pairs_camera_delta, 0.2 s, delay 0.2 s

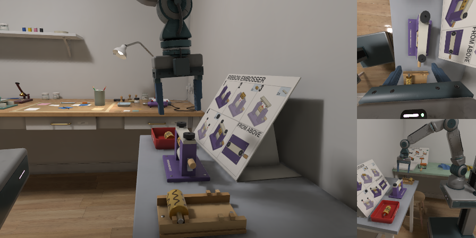R 3 -28 578, 6 97 22, 96 -11 24, 80. Camera 274, 3 -98 -20

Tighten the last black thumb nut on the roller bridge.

position x=-44 y=-43 z=-26 rotation rx=-2.3 ry=-35.9 rz=-18.7
